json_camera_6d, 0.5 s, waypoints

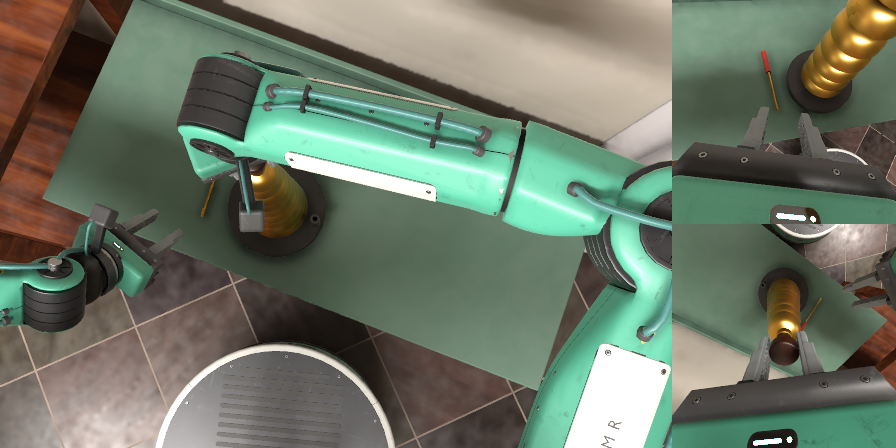R -100 -73 756, -1 15 99, -93 35 -6, 33. L -259 5 932, 40 -38 83, 78 63 -8, 38. Base. Camera 1081, 1 -14 -99
{"right": {"position": [-0.100, -0.073, 0.756], "rotation": [0.360, 0.924, -0.131, -0.933, 0.354, -0.063], "gripper": 0.033}, "left": {"position": [-0.259, 0.005, 0.932], "rotation": [0.490, -0.679, -0.547, 0.776, 0.626, -0.082], "gripper": 0.038}, "base": [0.000, 0.000, 0.000]}

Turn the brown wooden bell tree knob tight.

{"right": {"position": [-0.098, -0.075, 0.757], "rotation": [-0.667, 0.736, -0.115, -0.745, -0.662, 0.086], "gripper": 0.028}, "left": {"position": [-0.259, 0.005, 0.933], "rotation": [0.490, -0.679, -0.547, 0.776, 0.626, -0.082], "gripper": 0.038}, "base": [0.000, 0.000, 0.000]}
